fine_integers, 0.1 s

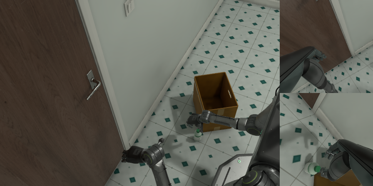R 555 -302 215, -16 -22 -96, 98 5 -18, 41, tips 18 29 147, 25 87 149, 5 89 149, -15 89 145, -33 91 130. L 640 304 739, 0 0 -100, -100 0 0, 114, tips 18 13 147, 25 -124 148, 5 -124 149, -15 -125 145, -33 -123 122. Camera 197 775 2151, 37 -48 -79, -86 -49 -10
55487,-30198,21460,20993,22565,-4268,4082,1839,2944,14709,2486,8691,14877,488,8922,14851,-1475,8903,14477,-3298,9125,12986,64016,30353,73935,22200,-22207,-18,11420,1789,1258,14701,2510,-12407,14843,478,-12448,14911,-1495,-12531,14464,-3344,-12295,12239

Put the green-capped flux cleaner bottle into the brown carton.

54619,-31265,17180,20996,22551,-4235,3804,1803,2819,14756,2487,8580,14874,487,8708,14879,-1477,8873,14474,-3291,9101,12987,64015,30348,73902,22211,-22209,-17,11420,1789,1258,14701,2510,-12407,14843,478,-12448,14911,-1495,-12531,14464,-3344,-12295,12239
